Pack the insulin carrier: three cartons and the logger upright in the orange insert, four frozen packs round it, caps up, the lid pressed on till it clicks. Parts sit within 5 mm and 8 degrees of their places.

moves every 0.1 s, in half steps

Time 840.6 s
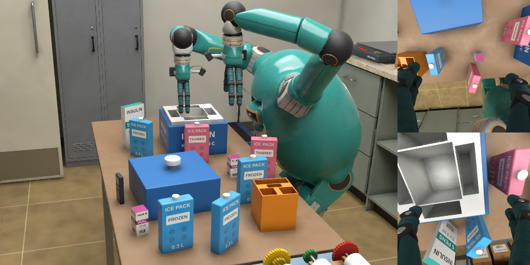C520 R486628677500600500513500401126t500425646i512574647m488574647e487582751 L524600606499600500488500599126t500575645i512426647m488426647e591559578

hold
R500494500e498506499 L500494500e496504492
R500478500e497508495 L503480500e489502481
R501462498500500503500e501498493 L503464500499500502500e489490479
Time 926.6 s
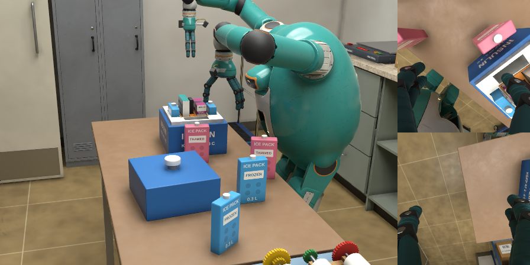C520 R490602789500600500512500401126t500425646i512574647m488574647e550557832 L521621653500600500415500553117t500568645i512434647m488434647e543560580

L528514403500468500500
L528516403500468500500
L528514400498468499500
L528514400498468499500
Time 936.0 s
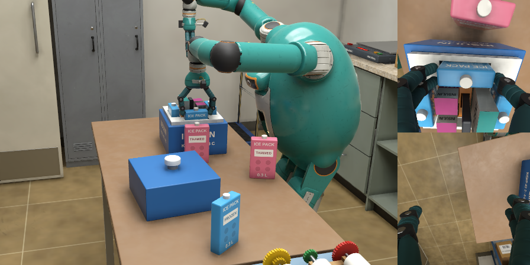C520 R490602789500600500512500401126t500425646i512574647m488574647e550558832 L498635677499600500403499478084t500554645i512453647m488453647e520571604

L507450465500494500500t500510500i500487500m500487500e523464470
L510462429500488500500t500512500i500482500m500481500
L513480406500484500500t500511500m500484500
L514494394498484499500
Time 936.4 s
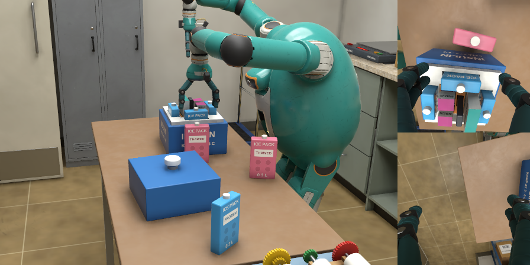C520 R490602789500600500512500401126t500425646i512574647m488574647e550557832 L500626663498600500405498470111t500565645i512437647m488436647e529565593

L515502393498484499500
L514504391500482500500
L512504393500482500500i500499500
L514502391498482499500
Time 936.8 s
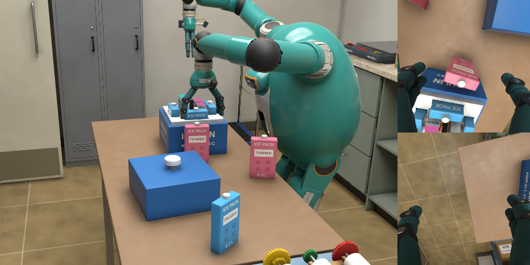C520 R490602789500600500512500401126t500425646i512574647m488574647e550558832 L503627642498600500409498459116t500568645i512434647m488434647e546565577

L514502394498482499500
L514504394500482500500e582486463
L512504393500482500500
L512502393500482500500
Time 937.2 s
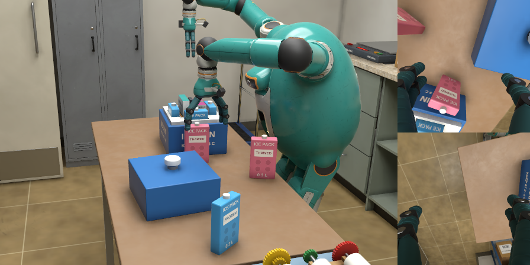C520 R490602789499600500512500401126t500425646i512574647m488574647e550557832 L506628616499600500416499446117t500568645i512433647m488434647e564563568

L514504391500482500500
L514504391500482500500
L514504391498484499500
L512504393498484499500
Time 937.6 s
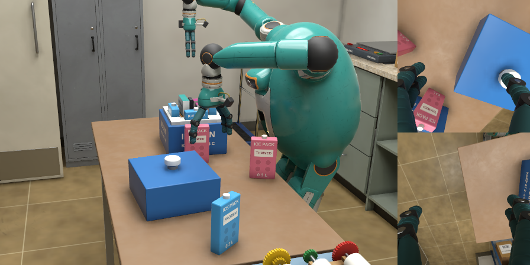C520 R490602789500600500512500401126t500425646i512574647m488574647e550557832 L509629591499600500424499435117t500568645i512433647m488434647e579561564

L512504393500482500500
L512502393500482500500
L512502393499482502500
L512504393499482502500
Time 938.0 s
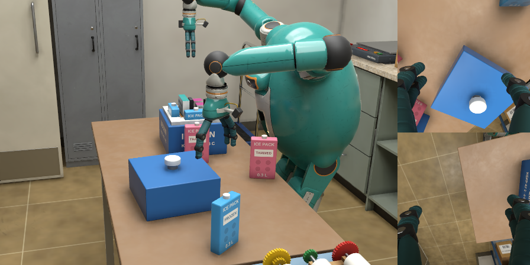C520 R490602789500600500512500401126t500425646i512574647m488574647e550557832 L512629570500600500432500427117t500568645i512433647m488434647e587560563

L512504393500482500500
L514502391500482500500
L512504393497482500500
L512504393497484500500
